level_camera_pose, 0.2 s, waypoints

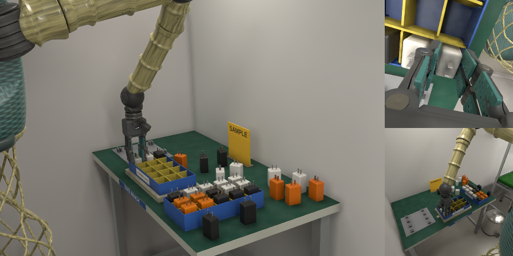R -243 596 1619, -2 100 -2, -88 -3 -48, 34. Base. Camera 674, -2 29 96, 100 5 0
R439649655498600498412497452034 B500500500

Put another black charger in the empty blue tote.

R439648655498600498412497452034
